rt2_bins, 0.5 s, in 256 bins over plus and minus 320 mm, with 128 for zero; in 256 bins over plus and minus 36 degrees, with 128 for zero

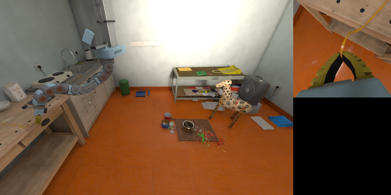R 862 -159 947, 45 -15 -88, -42 -90 -6, 0. Base. Camera 1108 936 1588, -76 -36 -54, -41 91 -4

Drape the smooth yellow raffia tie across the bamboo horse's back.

0 128 129 129 128 128 132 254 128 128 128
